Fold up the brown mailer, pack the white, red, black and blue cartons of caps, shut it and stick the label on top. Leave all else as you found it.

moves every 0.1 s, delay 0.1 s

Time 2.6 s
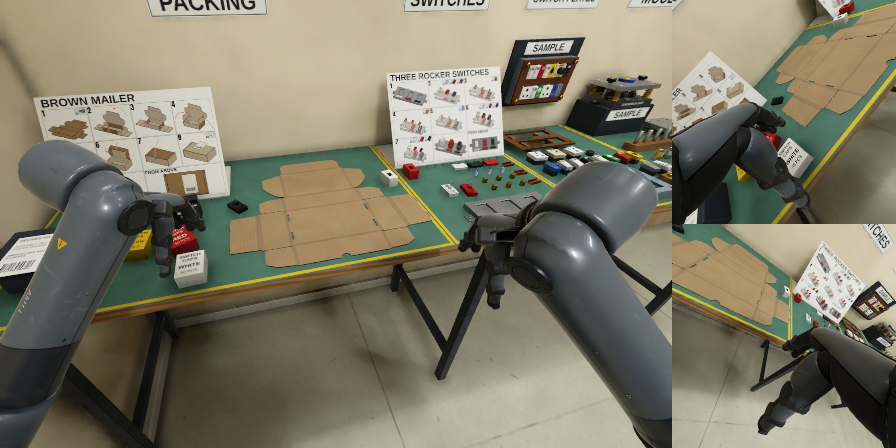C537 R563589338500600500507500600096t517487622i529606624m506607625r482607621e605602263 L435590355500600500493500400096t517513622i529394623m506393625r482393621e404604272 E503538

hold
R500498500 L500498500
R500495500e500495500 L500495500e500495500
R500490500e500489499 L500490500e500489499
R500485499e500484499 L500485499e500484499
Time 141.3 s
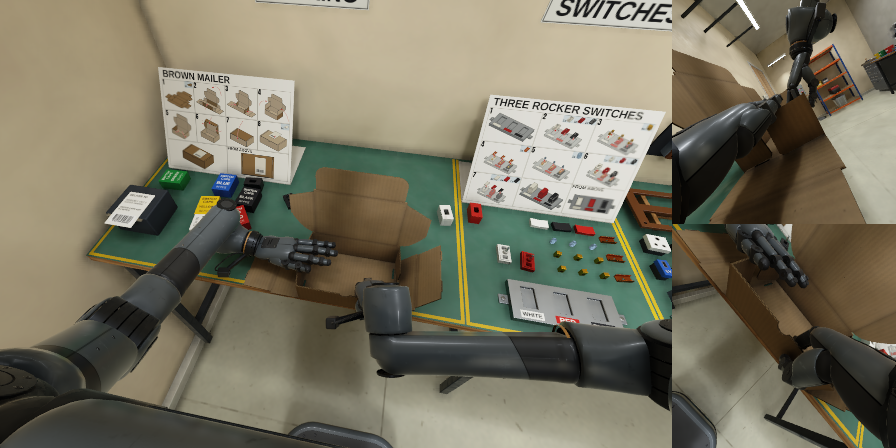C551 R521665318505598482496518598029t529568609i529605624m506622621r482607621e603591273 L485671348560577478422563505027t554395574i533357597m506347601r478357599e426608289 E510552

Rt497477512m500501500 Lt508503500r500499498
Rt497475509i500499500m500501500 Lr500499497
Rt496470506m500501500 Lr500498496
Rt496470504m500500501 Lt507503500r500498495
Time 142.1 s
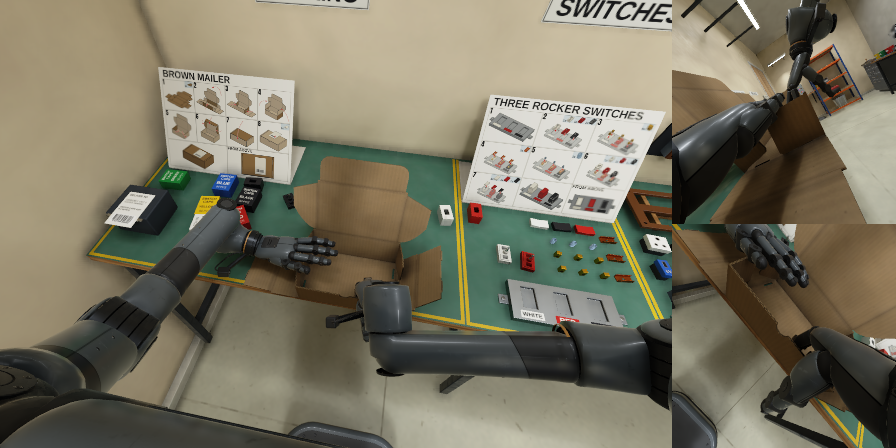C551 R521665318505598482497519598095t520502626i529606624m506622621r482607621e602591273 L485671348560577477422562505028t558397574i533357597m506347601r478355594e426608288 E510552

Rt500497499
Lt505503501
Lr500501502
R503508500
R504499501493499500500 Lr500501502
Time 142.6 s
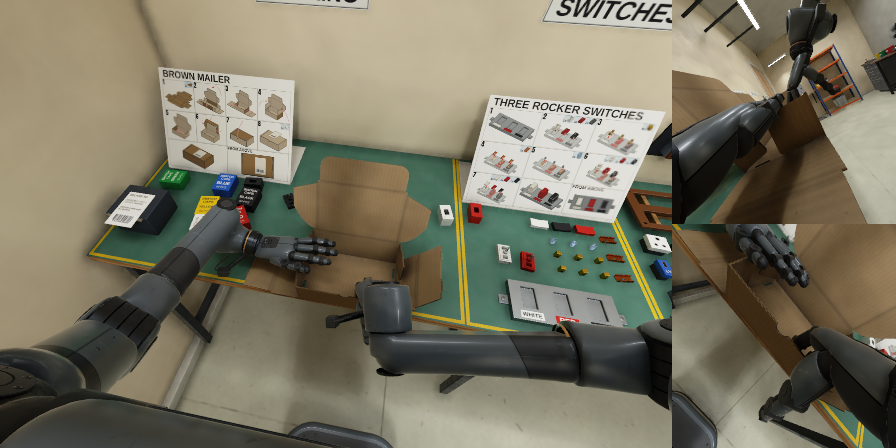C551 R521665318505598481497519598096t520497625i529605624m506622621r482607621e602591273 L485671348560577477422563505028t557397574i533357597m506347601r478355596e426608289 E510552

R504486504492497500500 Lt505502500
R505469509492493500500m500499500
R505457512492490501500t500498500e511469514 Lr500501501
R508455514493487502500t500497499e514464512
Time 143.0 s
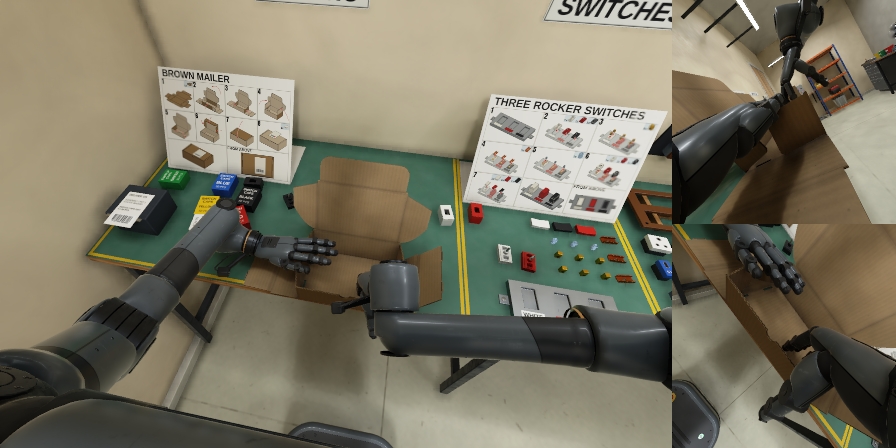C551 R522656319507596474490527596096t520497625i529605624m506622622r482607621e605586274 L485671347560577478422563505028t558397574i533357597m506347601r478355597e426608287 E510552

R513458514494484502500
R520465510497483501500t500498499
R525472506499482501500
R529477504501482502500 L500508496
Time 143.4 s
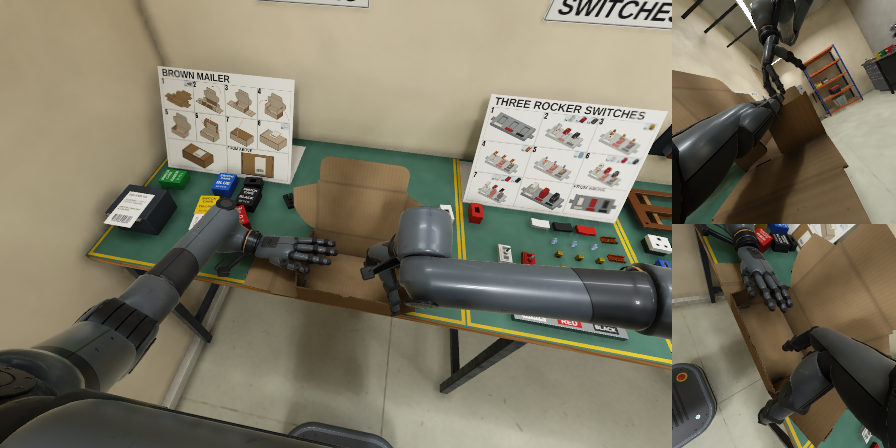C551 R531638323512595471464532588096t520494623i529605624m506622621r482607621e614568275 L485671347560577478422563505028t557397574i533357597m506347601r478356597e426608287 E510552

R531480504502482502500 Lr500501501
R532480504502481501500
R529482503502482501500
R517489502502489501500
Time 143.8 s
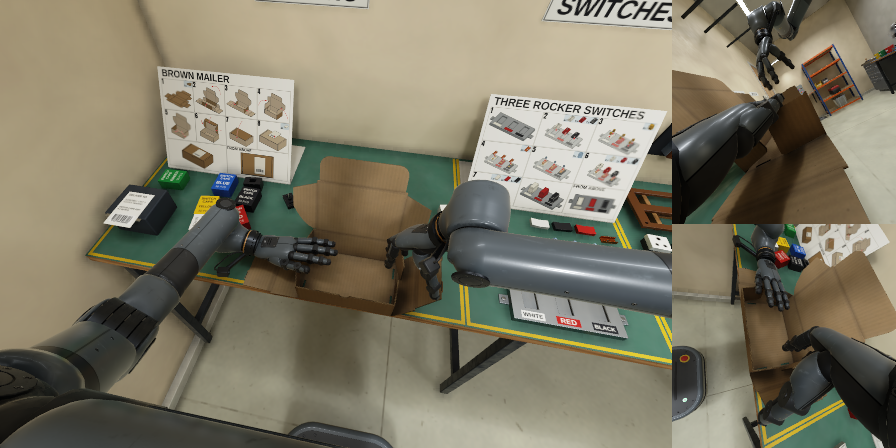C551 R543630325517596477443529577096t519493623i529605624m506622621r482607621e621559268 L485671347560577478422563505028t558397574i533357597m506347601r478356597e425608287 E510552

R506497502
R500500502
Lt504502501
R502501501500499500500t497505500i500498501m500482503r500497500
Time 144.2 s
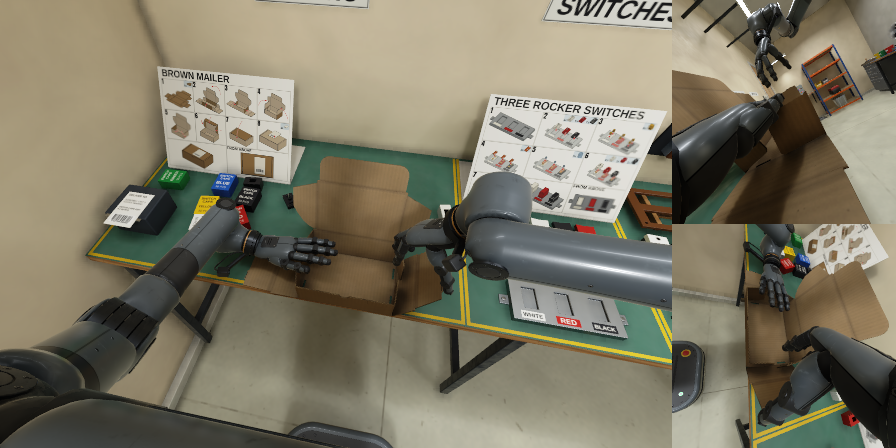C551 R546628325518596479438527573096t519493623i529605624m506622621r482607621e623555264 L485671347560577478422563505028t558397574i533357597m506347601r478356597e426608287 E510552

R515501500502494502500t497510500i499492501m500477503r501491500 Lt505502501
R528500500504488505500t498513500i499489501m500478502r501488500
R534500500505485506500t499512500i499488500m500487501r501488500 Lr500500501
R534501500505485507500t500512500i499490499m500488500r501488500 Lt506503500
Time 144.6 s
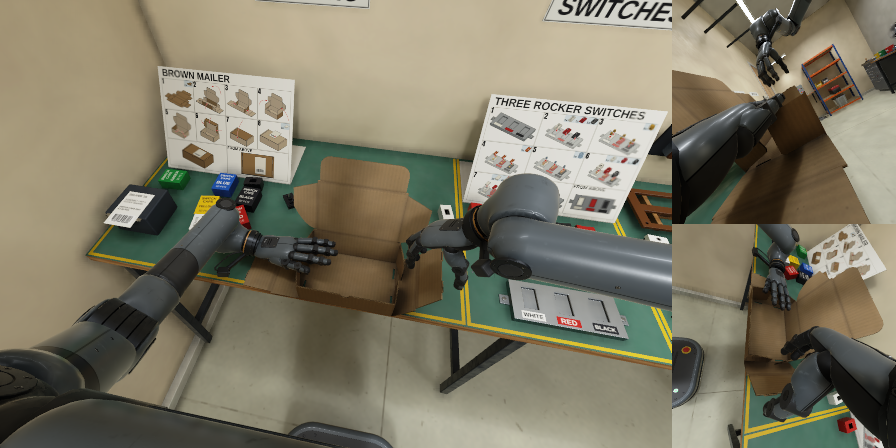C551 R554628325516598486428521566075t517504624i528595625m506598624r483596621e626553258 L485671347560577478422563505028t558397574i533357597m506347601r478356597e426608287 E510552

R532503500505486508500t500504500i499489500m500488500r501488500 Lt505502500
R531506500505487508500t500504500i499488500m500488500r501488500 Lt505502500r500503503
R530509500505488509500t500503500i499494500m500489500r500495500 Lr500504504
R529511501505488511500i500495500m500495500r500495500 Lr500502502
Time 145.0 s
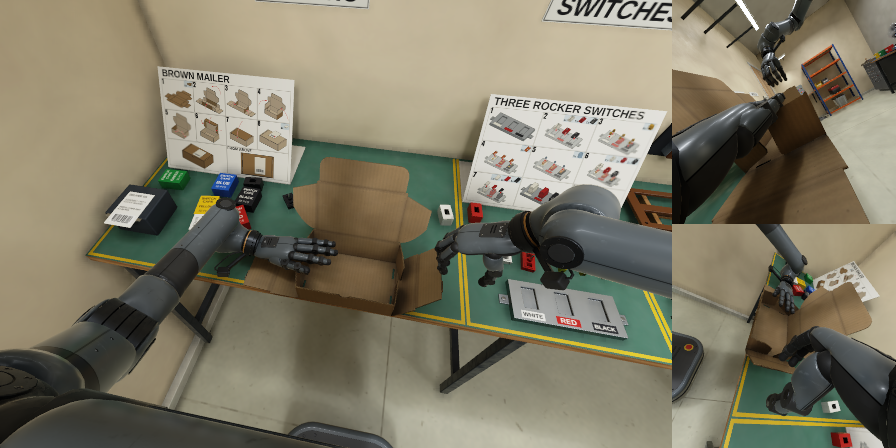C551 R567629325506600496414508551053t517512624i527581625m506583625r484581621e630546248 L485671347560577478422563505028t559397574i533357597m506347601r478356598e426608287 E510552

R527513501505489512500t500499500i500499500m500501500e501501494 Lr500499499
R523515501505489512500t500504500i500495500m500499500 Lr500498498
R518520501505490512500t500501500i500499500m500498500 Lr500499498
R512525502506491514500t500504500i500498500m500498500 Lr500499498
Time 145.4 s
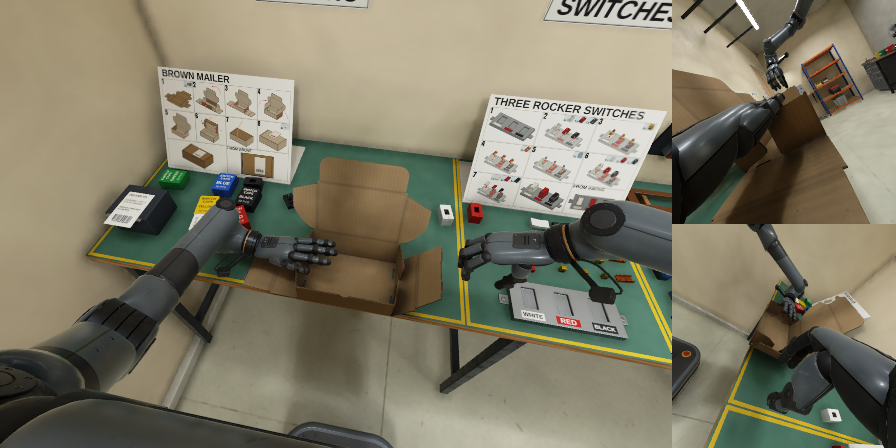C551 R578635325489599504407488536047t517515624i526577625m506580625r485578621e630547244 L485671347560577478422563505028t558397574i533357597m506347601r478355597e426608287 E510552

R506531503505492515500t500500499i500501500m500499500 Lr500500499
R500536503505493515500t500499500i500501500m500499500 Lr500500501
R496539503505495515500t500499500 Lt504502500r500501501
R494539503504497514500
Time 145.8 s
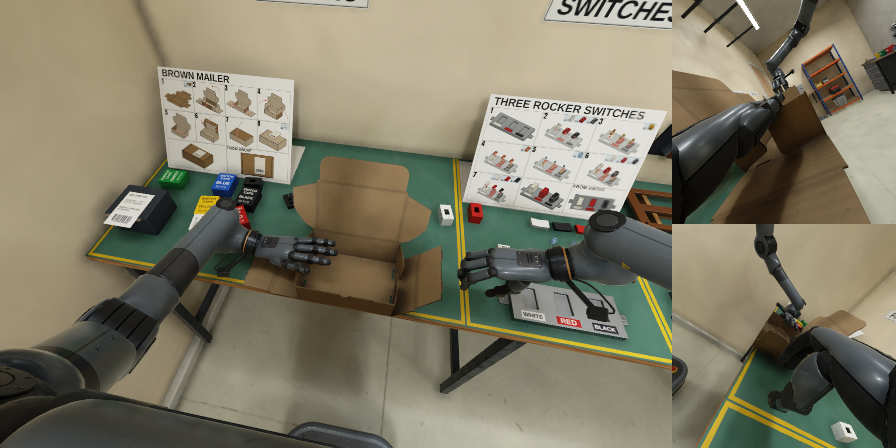C551 R579649326466594509409465524046t517515623i526577625m506578624r485578621e628562246 L485671347560577478422563505028t558397574i533357597m506347601r478354595e425608287 E510552

R496526502502499509500 Lr500502502
Re495514499
Lt504502501r500501502
Lt505502501
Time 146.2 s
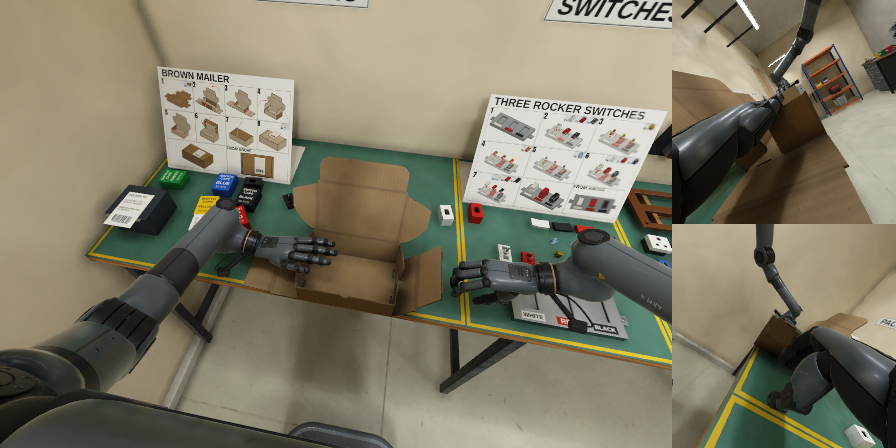C551 R577657326456589511413455521046t517515623i526578625m506578624r485578621e624576248 L485671347560577478422563505028t557397574i533357597m506347601r478355596e426608287 E510552

Lt504502501
R500501501500500500500 Lt505502500
hold
R500499501t500498500i500502500m500502500r500502500
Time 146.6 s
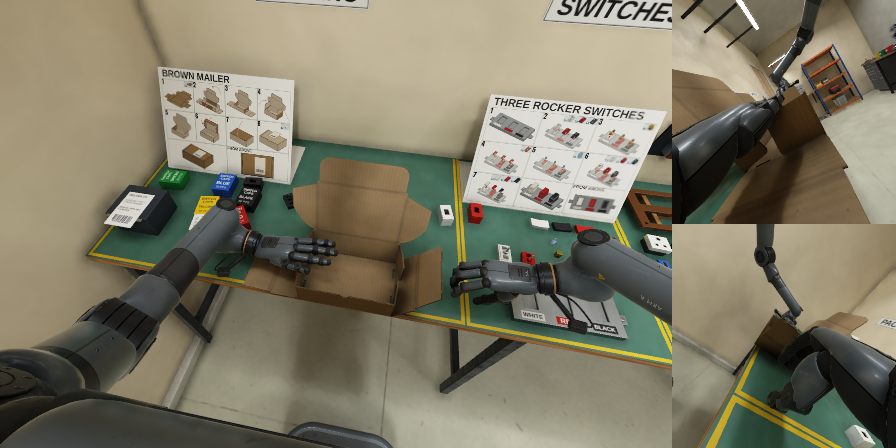C551 R577658326456589511413455521046t517515623i526578625m506578624r485578621e624576248 L485671347560577478422563505028t557396574i533357597m506347601r478356597e426608287 E510552

R501483500498501494500t500493500i501508500m500507500r499507500e508484492
R503463499496502486500t500487500i501513500m500513500r499513500e515464486 Lt506502500
R502455498495504483500t500484500i502516500m500516500r499515500e515453487
R497458498495506483500t500484500i502516500m500517500r498517500 Lr500501500
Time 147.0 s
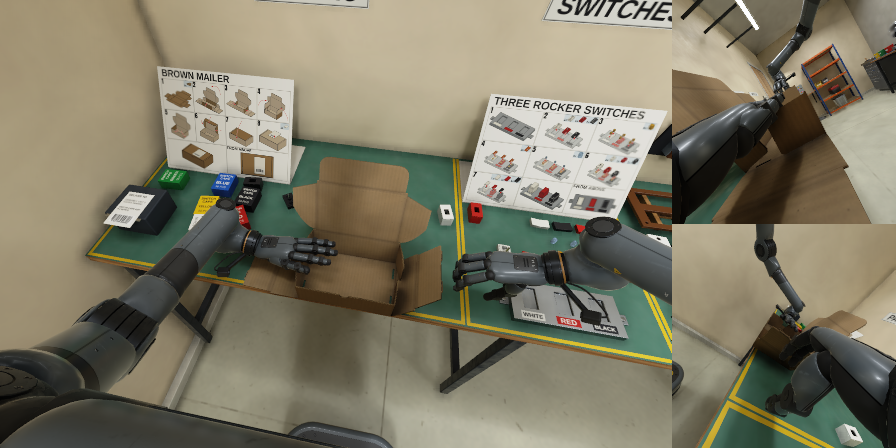C551 R578647326469595508409467525065t517506624i527588625m506588625r484588621e627568245 L485671347560577478422563505028t559397574i533357597m506347601r478356597e425608287 E510552

R491467499495508484500t500486499i501513499m500514500r499511500 Lt503502501
R485473501494510485500m500508500r499508500 Lr500501500
R478480501493511486500 Lt505502501r500502502
R472485501493512487500
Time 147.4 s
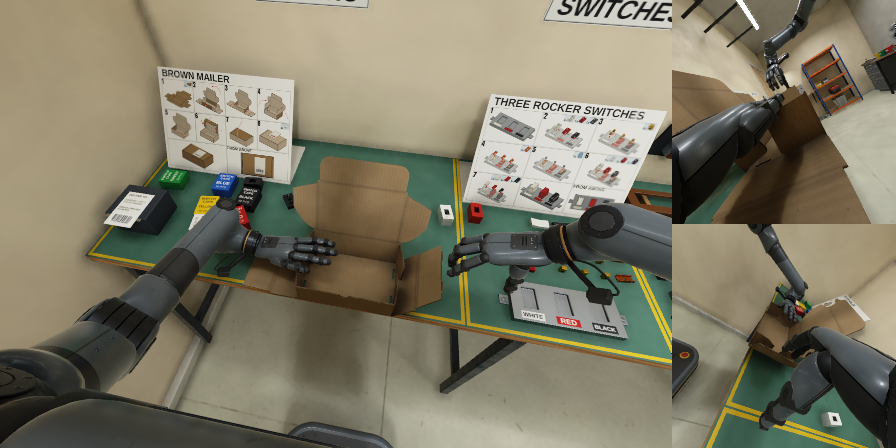C551 R575634325492600503408492539096t517490623i529603624m506604625r482603621e630551242 L485671347560577478422563505028t557397574i533357597m506347601r478357597e426608287 E510552

R468489502493513487500 Lr500501502
R467491504494513488500
R466495505494515490500 Lt504502500i500503503
R464499505494516491500 Lr500500501
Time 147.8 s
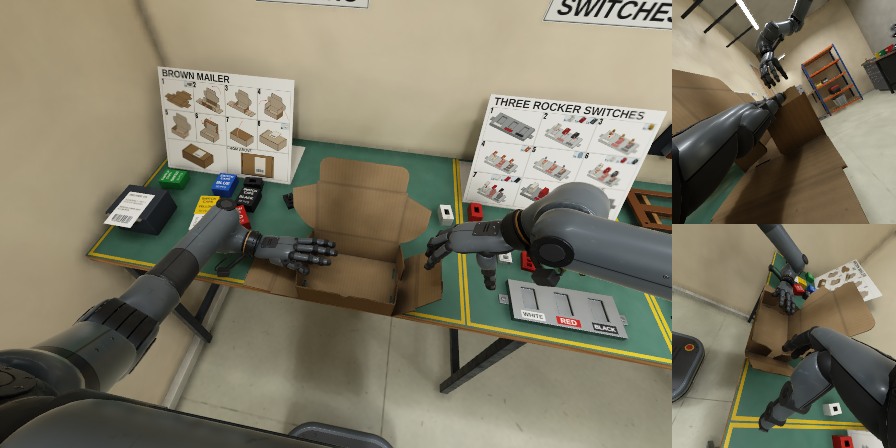C551 R562629326510599492417513555096t517490623i529603624m506604625r482604621e629550249 L485671347560577478422563505029t560398574i533357597m506347601r478357598e426608287 E510552

R463503505495517492500 Lt502501500i500500499r500499500
R463505505495518494500 Lt503501500i500498497
R465510505495518496500 Lr500500499
R468514505496518497500 Lt503502500
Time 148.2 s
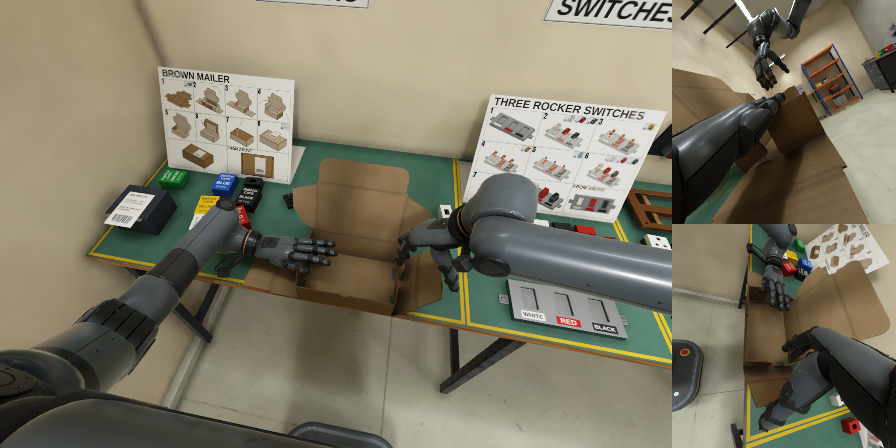C551 R546630327517597480436526573096t517490623i529603624m506604625r482604621e624559262 L485671347560577479422563506028t559397574i533358597m506347601r478355596e426608287 E510552

R470518504498519497500e480522524 Lr500501501
R471520504498519498500 Lr500500499
R472521504498519499500 Lt504502500
R473523504499519499500
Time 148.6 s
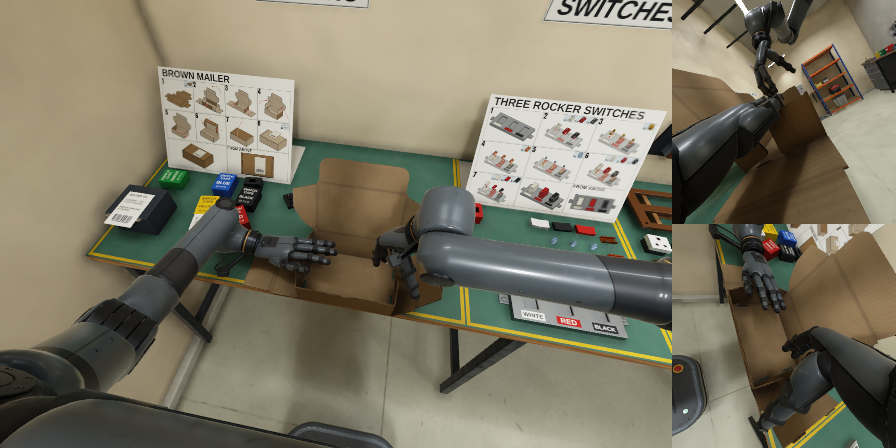C551 R531639329512595471463531587096t517490623i529603624m506604625r482604621e612571275 L485671348561577479422563505028t557397574i533358596m506347601r478357599e425608287 E510552

R477528503500518499500 Lt505502500
R480532503502516499500 Lr500498497
R484536503503514498500
R488538504503511498500 Lt504502501r500498496
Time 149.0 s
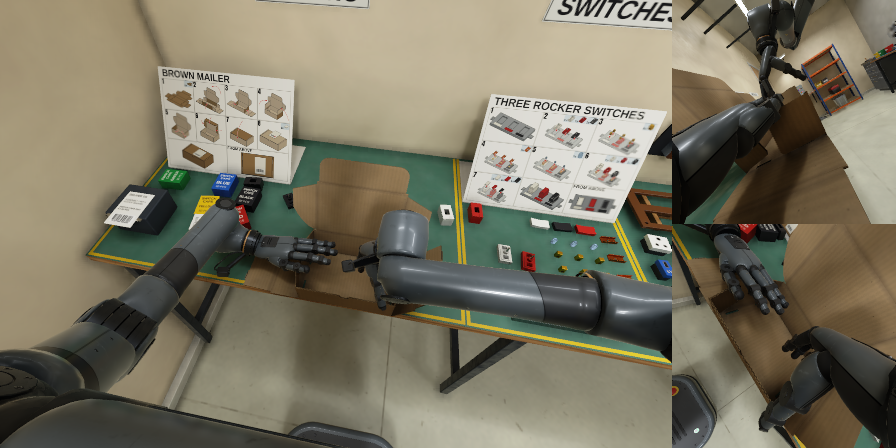C551 R523650330507595470484531594096t517490623i529604624m506604625r482604621e605580278 L485671348561577479422563506028t557397573i533358596m506347601r478357599e425608287 E510552

R493534504503508498500e485517500 Lt505502501r500498496
R497526505502505499500 Lt504502501r500498495
R500520504 Lt505502501r500497494
R502518501 L501508496499500501500t504501501r500497493
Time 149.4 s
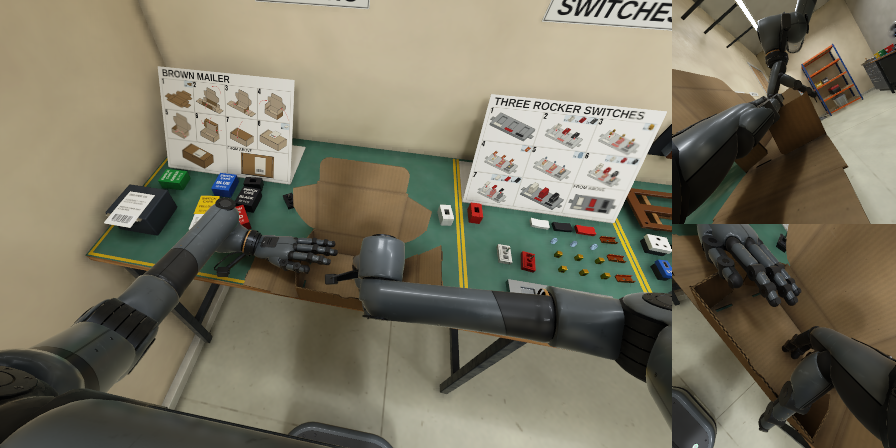C551 R520663331507596472495528596096t517489622i529604624m506604625r482604621e598588279 L485671347560577478422563505028t557397574i533358596m506347601r478355596e426608287 E510552

R502514498 L501505496497500501500t506502501r500499495
R502513497t500504501m500504500 L501503497495500501500t505502500
Rm500504501 L500501497494500502500t505502500r500501500
Rt500506502m500505501 L499500497494500502500r500500501
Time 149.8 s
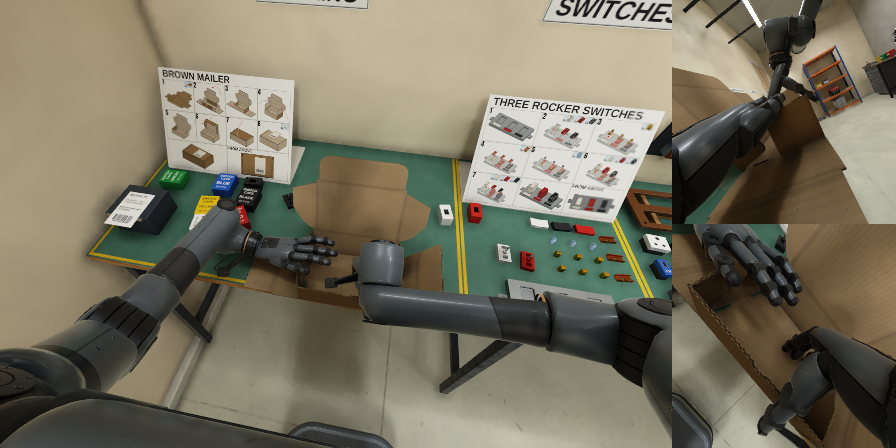C551 R520664333506597476495524597096t517486622i529604624m506601624r482604621e597590279 L485671347559576474421562502029t559398574i533358596m506347601r478354590e426608289 E510552

L499500495494500501500t502501500r500500503
Rt500506502m500506501 L499501494494500501500t497499500r500501503
Rm500507501 L499502494495500501500t496498500r500501503
L499503495496500501500r500501503
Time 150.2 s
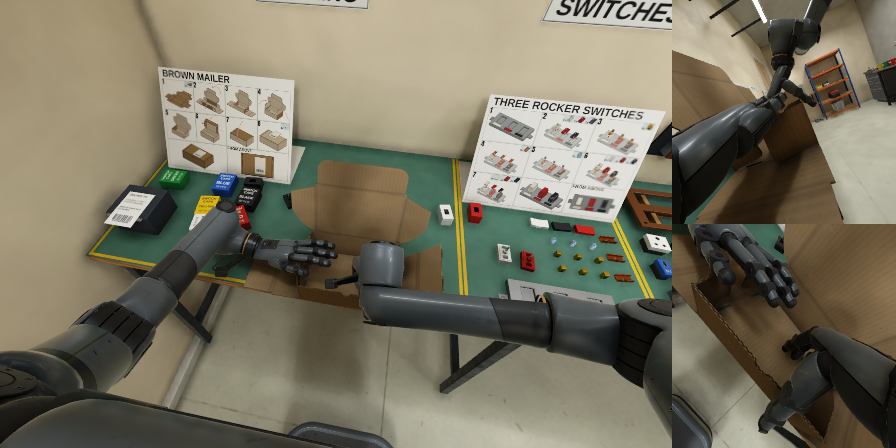C551 R520664333506597477495524597096t517489622i529604624m506601624r482604621e597590279 L484670344558575468420560497029t561398574i533358596m506347601r478354592e425608287 E510552

Rt501505501m500508501 L499505498499500500500r500501503
Rm500509501 L500507501502500499500
L501508504503500499500
Rm500510501 L501508505504500500500r500502503
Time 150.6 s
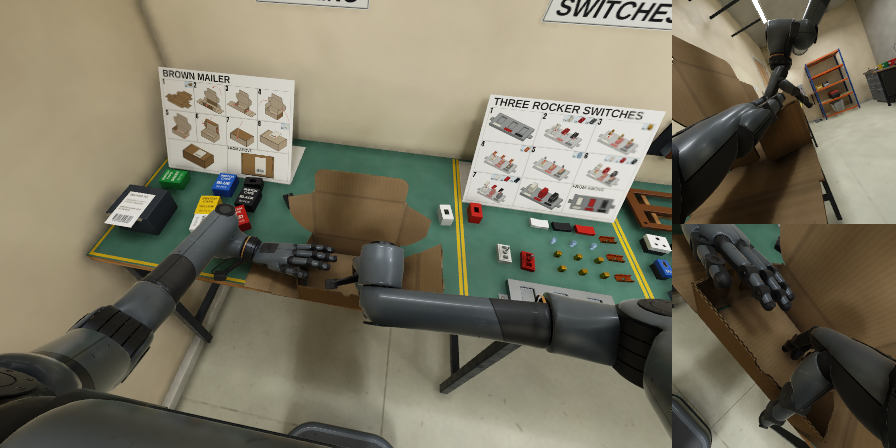C551 R520664333507597477495523597093t517493623i529604624m506601624r482604621e597590279 L484672343558575469421561498028t559397574i533358596m506347601r478354594e425609286 E510552

Rt500501500 L501508505502500500500
Rt499500500m500511500 L500507503r500503504
Rt499497500 L500507502
Rt499496499m500512499 Lr500503503
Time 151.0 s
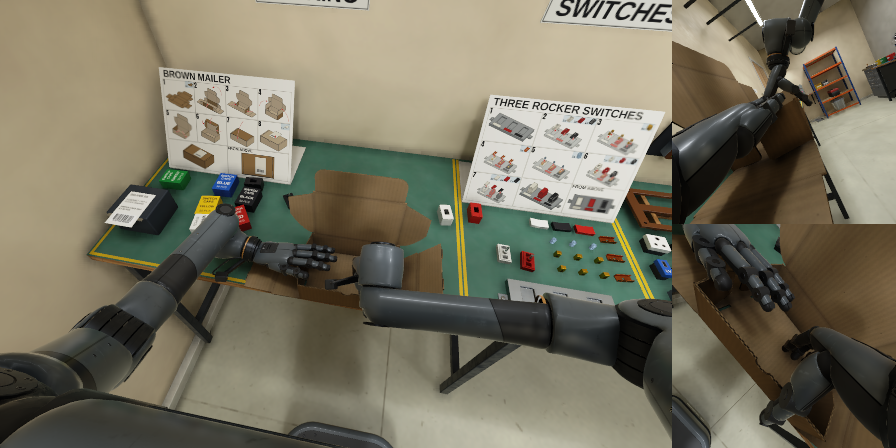C551 R520664333507597477495523597095t517491623i529604624m506601625r482604621e597590279 L484672344559576472421561500028t559397574i533358596m506347601r478356597e425609286 E510552

hold
Rt500499500m500513499
Rm500513499
Rm500514499
hold
R503505499m500514499
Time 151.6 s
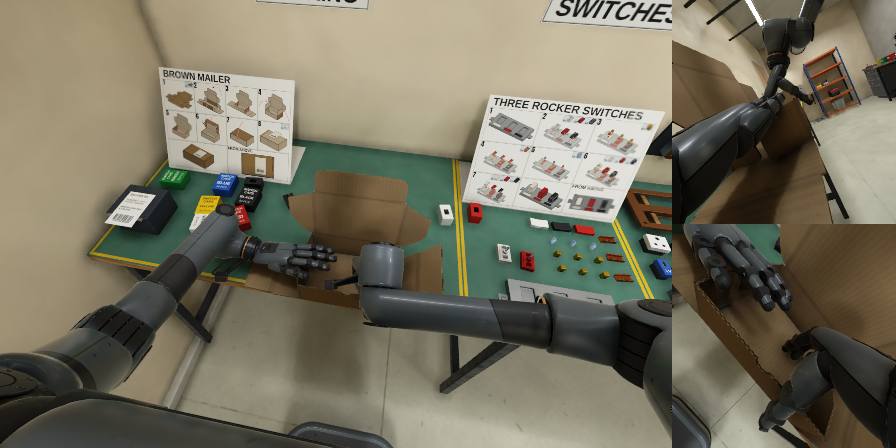C551 R520664333507597477495523597096t517490623i529604624m506602625r482604621e597590279 L484672344559576472421561500028t558397574i533358596m506347601r478357598e425609286 E510552

R503494498494498500500m500515499 L500508502
R506479499493495501500 Lr500500501
R508462501493491502500m500499499e517474505
R512455500494487502500m500491501e521468504 Lr500501502
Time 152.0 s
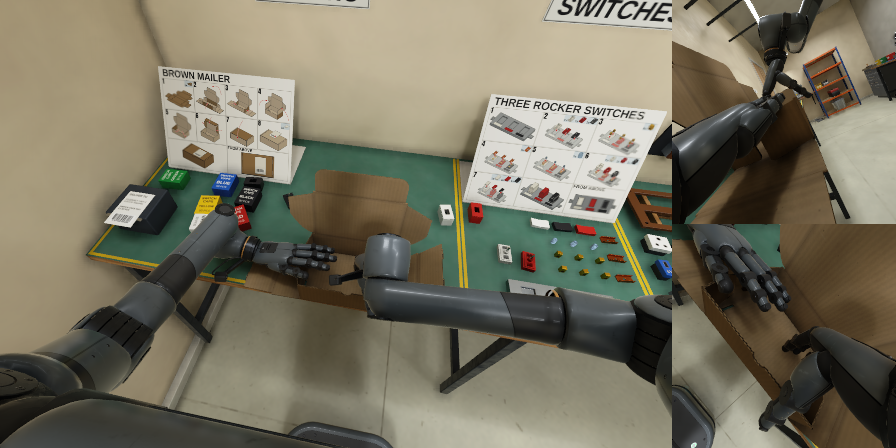C551 R522658330507596472490528595096t517490623i529604624m506616624r482604621e600588278 L484672343559576473421562501028t558397574i533358596m506347601r478355596e424609285 E510552

R516456499495484502500m500490501e522468500 Lr500501501
R520463499497483502500m500493500e524470494 L501508501497500501500r500502502
R524470499499482502500m500496500 Lt500500499
R528476498501482501500
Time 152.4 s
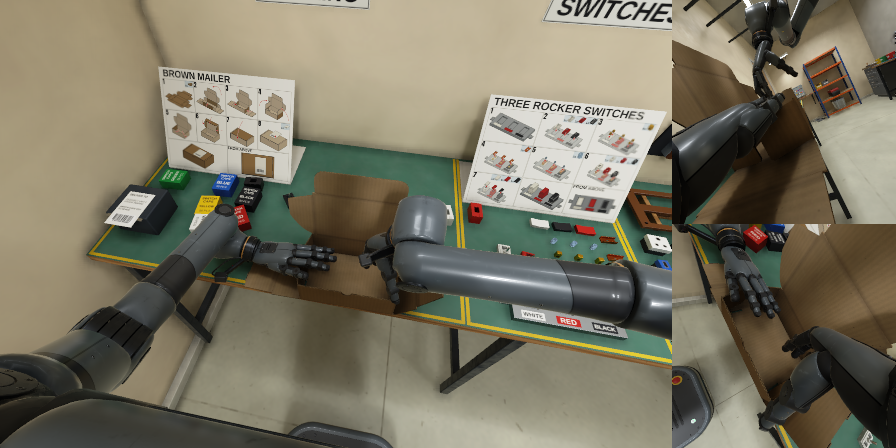C551 R531639329512595471464532588096t517490623i529604624m506604624r482604621e612572276 L484672343559576473421562501028t558397574i533358596m506347601r478357599e424609285 E510552

R529479498502482501500
R530481497501481502500 Lt499500500
R530481498501481502500 Lt501501501r500499498
R522486499501487501500 Lt502501501
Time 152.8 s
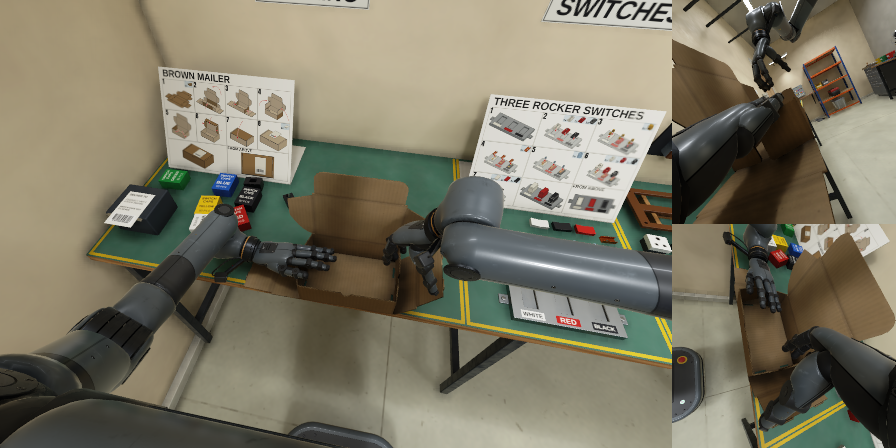C551 R542630327517596477443529577096t517490623i529604624m506604625r482604621e620563269 L484672343559576474421562501028t557396573i533358596m506347601r478358600e424609285 E510552

R509495501501494500500 Lr500499497
Lr500499497
R500502503499500500500 Lt499500501r500498496
Lr500498496
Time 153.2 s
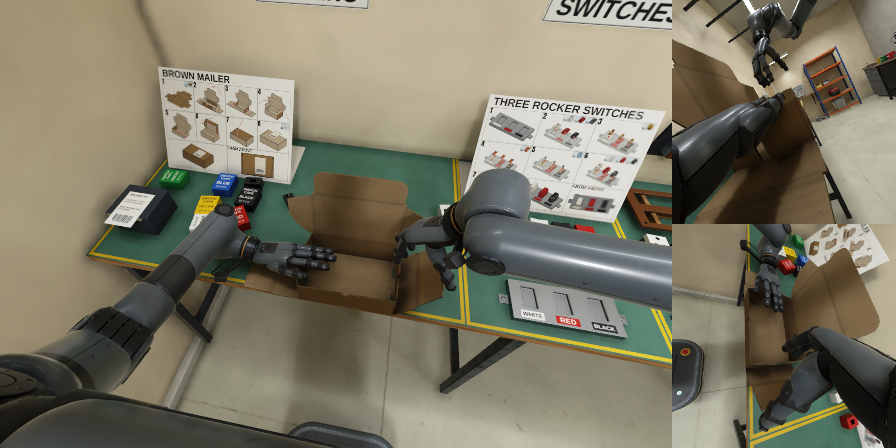C551 R546628327519596480436527572096t517490623i529604624m506604625r482604621e623559265 L484672343559576473421562501028t559397574i533358596m506347601r478357599e424609285 E510552

Lr500498495
Lr500497494
Lr500497493
R507501502501497501500t500507501i499492501m500494500r500495500 Lr500499495
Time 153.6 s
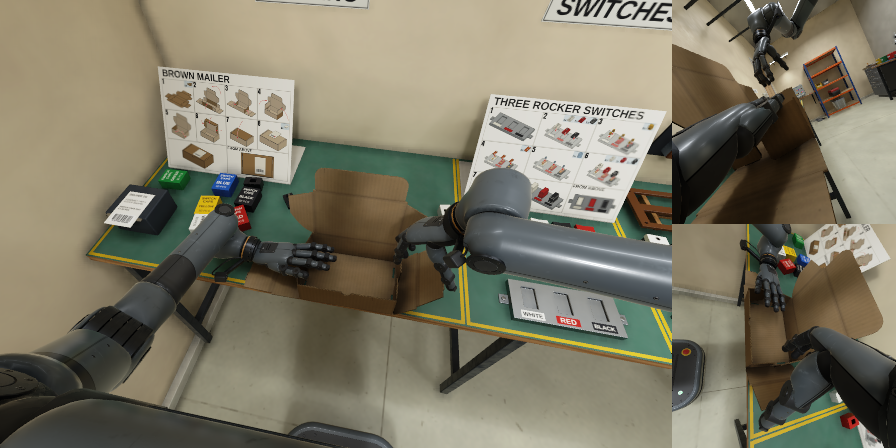C551 R546628326518596480437527572096t517490623i529604624m506604625r482604621e623558264 L484672343559576473421562501028t558397574i533358596m506347601r478354593e424609285 E510552

R521500502503491504500t500512501i499486501m500489500r501490500 Lr500500498
R532500501504486506500t500513500i499487500m500488500r501489500 Lr500501501
R535501501505485506500t500510500i499490500m500488500r501489500 Lr500501502
R533503502505486507500t500510500i499489500m500488500r501489500 Lt499500500r500501503
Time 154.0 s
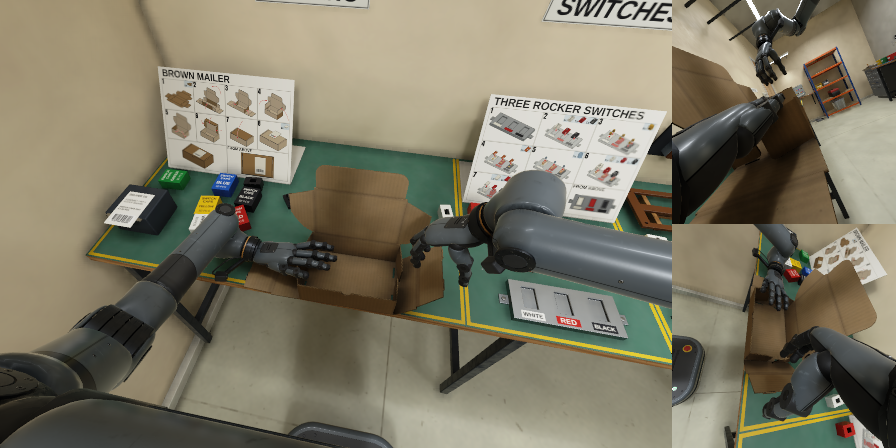C551 R556627327515598487425520563071t517503624i527589625m506592625r483593621e627554257 L484672343559576472421561500028t558397574i533358596m506347601r478353590e425609285 E510552

R531505502505486508500i499490500m500488500r501489500 Lr500502504
R530508502505487509500t500505500i500496500m500495500r501490500
R530510502505488510500t500503500i500497500m500495500r500495500 Lt499500500r500502504
R528512502505488511500t500503500r500497500 Lt499499500r500502504
